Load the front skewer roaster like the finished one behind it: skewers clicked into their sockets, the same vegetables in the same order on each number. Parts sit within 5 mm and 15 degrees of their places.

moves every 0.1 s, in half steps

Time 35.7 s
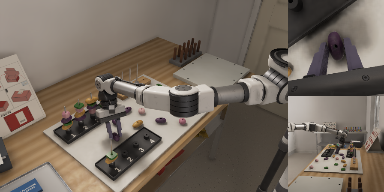C536 R484704455521590462412500452026e540628423

hold
R500500500500500500497
hold
R500496500500502500497
R500482494500506500500
R499464486500514500497
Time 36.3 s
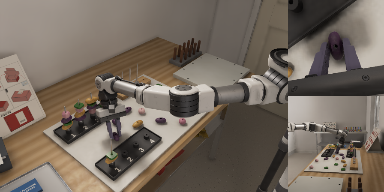C536 R484702455520590462411500454025e541627422

R500454476500524500500
R500450470500534500500
R498450468500538500500
R493448466500540500500e517456463
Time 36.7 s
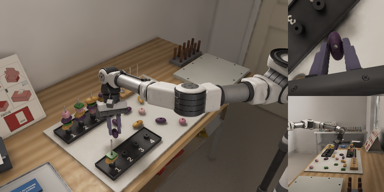C536 R483692449510591459403500475024e543620414

R491450465500540498500e519456464
R491450465500538498500e521460464
R491452463500538500500e523464462
R493454460500538500500e529464458
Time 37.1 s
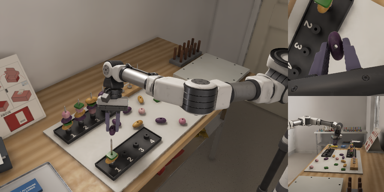C536 R481681441499591458400500503024e548611406

R497458458500538500500e533466455
R501458458500540500500e537468453
R501460456500540500500e540470451
R502462454500538500500e543470453
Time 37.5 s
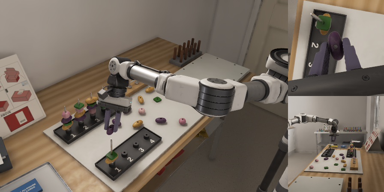C536 R481672432486591460405500532024e556604396

R502464454500538500500
R504468454500538498500
R505472456500536498500
R503480460500530500500
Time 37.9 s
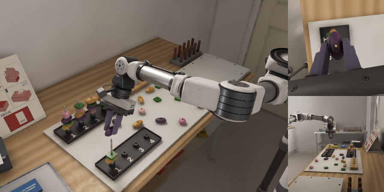C536 R482665422476591465418500557024e566600386

R502492472500518500500
R501502486500508500500
R500506496
hold
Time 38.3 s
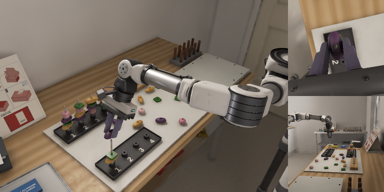C536 R482664418473591468423500564024e569600383

hold
hold
R502504500
R504508500
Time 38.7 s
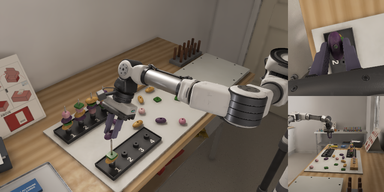C536 R482665418473591468423500564024e569600383

R504516500
R502524500
R500542500e496516498
R500558500e494522498
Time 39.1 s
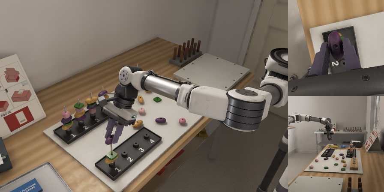C536 R482670418473591468423500564024e569603382

R500570500e490534499
R500570500e490536499
R500552500
R500532500
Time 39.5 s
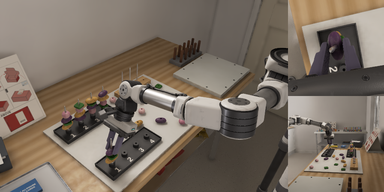C536 R483684418473591467423500564024e567609382

R500514500
hold
R500500500
hold
R500500500500500500514
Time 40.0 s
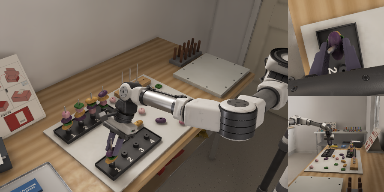C536 R483686418473591468423500564024e567611382

hold
hold
hold
hold
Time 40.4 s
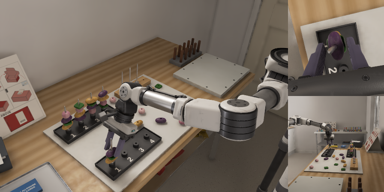C536 R483686418473591468423500564038e567611382

hold
R502496502500500500507
R509484509
R518470521
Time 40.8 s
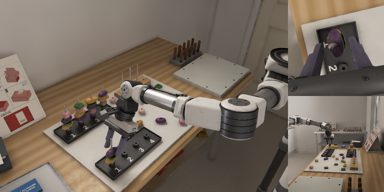C536 R483684419473591467423500564045e567610382

R528472546
R536482572e485482519
R537494591e472488530
R538500597e465492539
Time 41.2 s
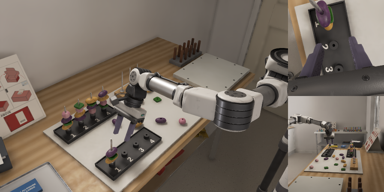C536 R491680435472590468423500564045e564606385

R534506602
R532512602
R530514602
R530514602e455510562
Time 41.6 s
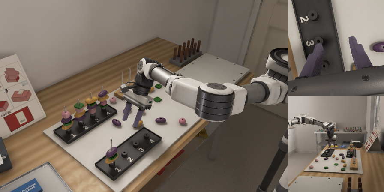C536 R498682457473591468423500564045e555608396

R530514600e455506570
R528516600
R528518600
R528520600
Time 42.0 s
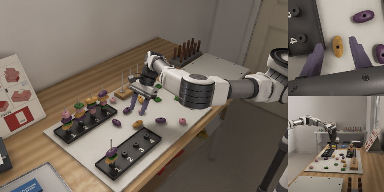C536 R504686479473591468423500564045e546611411

R526520600e466518583
R523518596e472514582
R520514579
R514510555
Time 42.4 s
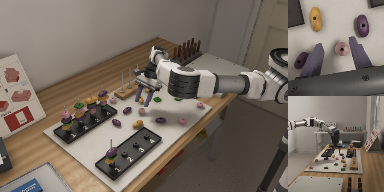C536 R508690497473591467423500564045e539615428

R506504528
R503500510
hold
R500500500
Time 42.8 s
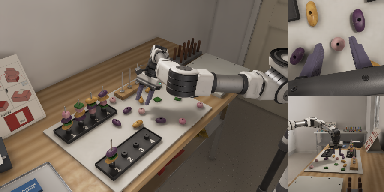C536 R509690500473591467423500564045e539616432

R500506500500500500497
R500536500
R500564498
R500566498e497532508
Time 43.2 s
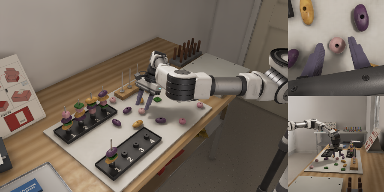C536 R509697499473591467423500564043e538620432

R500548500500502500497e498520504
R500524500e500508500
R502510500502500500497
hold
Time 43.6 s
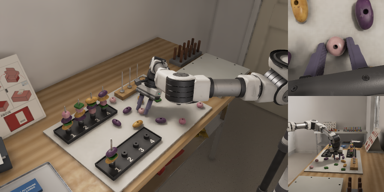C536 R509704500473591468424500564037e538623433

R500498500500500500497
hold
R500500500500500500497
hold
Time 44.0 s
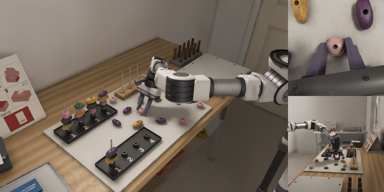C536 R509703499473591468424500565032e538623433

R500496498500500500497
R497480490
R490462477500500500497
R480450449
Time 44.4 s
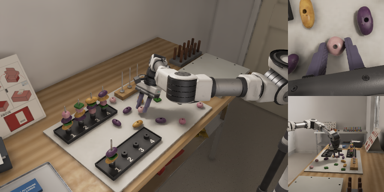C536 R508698496473591468424500565031e539620430

R472448426500500500497
R469450412e526460426
R467454408e532460423
R467456406e535464429
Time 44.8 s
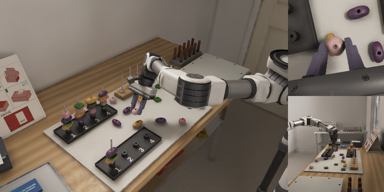C536 R501688477473591468424500565031e544613415

R469456406e539470429
R469458406e541472433
R467460406e541474439
R467460404e544480441
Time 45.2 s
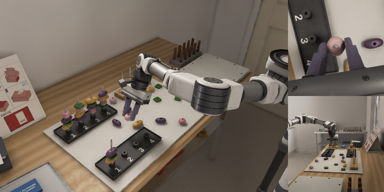C536 R494678457473591468424500565031e553606400

R469460404e544480446
R471462404e544480450
R471460404e543482457
R469462404e541486461
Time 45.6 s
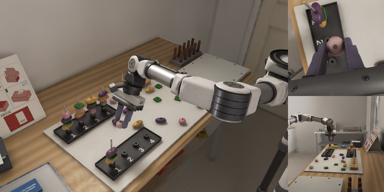C536 R488670436473591468424500565031e562602389

R469464406e537490465
R471468414e530490474
R476474428e525492480
R485488457
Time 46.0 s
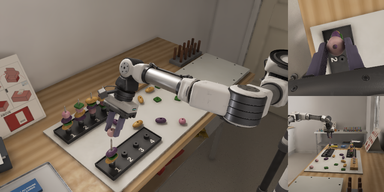C536 R482664419473591468424500565031e569600383

R493498483
R498502494
hold
hold
hold
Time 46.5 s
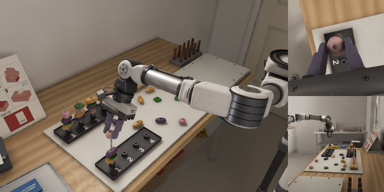C536 R482664418473591468424500565031e570601383

R502506504
R504510504
R504516502
R502524500
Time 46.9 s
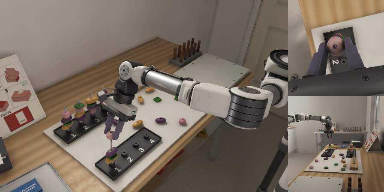C536 R482666418472591468424500565031e570602382

R500546500
R500564500
R500560502e494522498
R500542502e494516500
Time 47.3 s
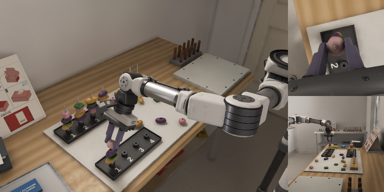C536 R483677418473591468424500565031e568607382

R500520502e498506500
Re498506500
hold
hold
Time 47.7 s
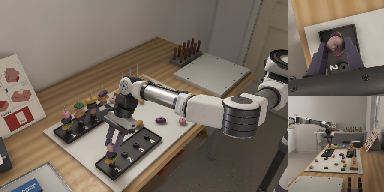C536 R483680418473591468424500564030e568608382

R500500500500500500515
hold
hold
hold
hold
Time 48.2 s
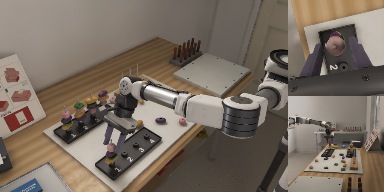C536 R483680418473591468424500565045e568608382

hold
R500496502
R507482512
R512468527
